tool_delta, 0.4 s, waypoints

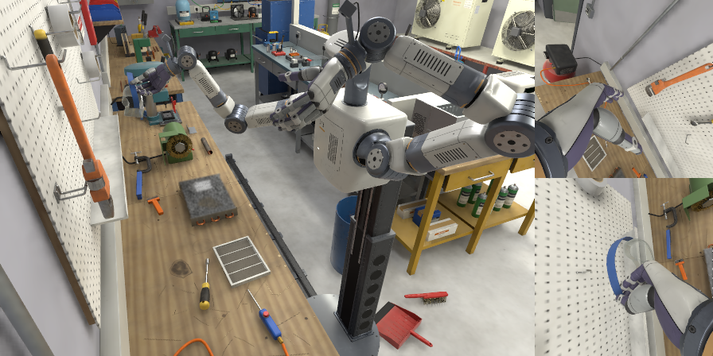R -500 425 1299, -77 12 -62, -41 65 64, 0, tips 16 38 124, 21 52 126, 5 50 124, -13 51 121, -27 49 109. L 25 267 722, -88 36 32, 14 -43 89, 96, tips 15 12 123, 21 -106 124, 4 -106 125, -13 -107 122, -28 -104 102. Base. Camera 1891, 0 55 84, 100 1 0

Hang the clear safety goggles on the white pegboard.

R538493555497506508500t496538479i496472484m500490494r501495498l499501500 L500500500 B500500500
